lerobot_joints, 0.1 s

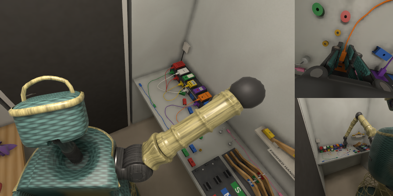R joints 157 46 -36 110 -39 -28 46, 469 -708 42, 0 0 -100, 90 44 0, 16. Torso joints 669. Base. Camera -158 -211 1180, 58 -6 -81, -2 -100 6
{"j1.pos": 156.6, "j2.pos": 45.9, "j3.pos": -35.7, "j4.pos": 109.6, "j5.pos": -39.5, "j6.pos": -28.4, "j7.pos": 46.2, "grip.pos": 14, "t1.pos": 668.6, "forward.pos": 0.0, "left.pos": 0.0, "turn_left.pos": 0.0}

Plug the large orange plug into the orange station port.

{"j1.pos": 156.7, "j2.pos": 46.1, "j3.pos": -35.5, "j4.pos": 109.3, "j5.pos": -39.7, "j6.pos": -28.8, "j7.pos": 46.3, "grip.pos": 0, "t1.pos": 667.9, "forward.pos": 0.1, "left.pos": 0.0, "turn_left.pos": 0.0}
